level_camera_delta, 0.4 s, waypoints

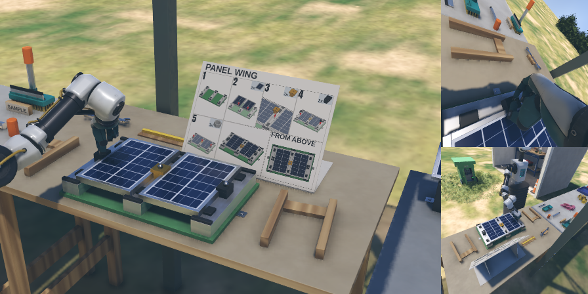R -320 739 1357, 0 100 0, -33 0 94, 2, tips 18 34 105, 18 60 108, 6 43 71, -10 40 63, -21 39 57. Base. Camera 811, 1 47 88, 100 -2 0

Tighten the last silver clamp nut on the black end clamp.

R501500499500517500498t500505498i501493497m500500495r500500496l500500497 B500500500
